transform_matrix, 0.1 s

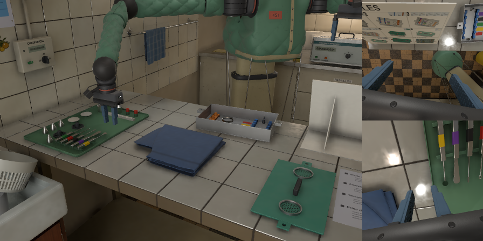R 533 -896 96, 0 1 -100, -63 -78 0, 33. L 657 4 397, 0 0 -100, -81 -59 0, 110. Base. Camera 1707 -850 589, -90 18 -40, 20 98 0
right matrix: 0.777 -0.629 -0.001 0.533 -0.629 -0.777 0.006 -0.896 -0.004 -0.005 -1.000 0.096; gripper: 0.033
left matrix: 0.592 -0.806 -0.001 0.657 -0.806 -0.592 0.002 0.004 -0.002 0.000 -1.000 0.397; gripper: 0.110
base: 0.000 0.000 0.000

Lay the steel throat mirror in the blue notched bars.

right matrix: 0.774 -0.633 0.000 0.547 -0.633 -0.774 -0.002 -0.953 0.001 0.001 -1.000 0.087
left matrix: 0.592 -0.806 -0.001 0.657 -0.806 -0.592 0.002 0.003 -0.002 0.000 -1.000 0.397
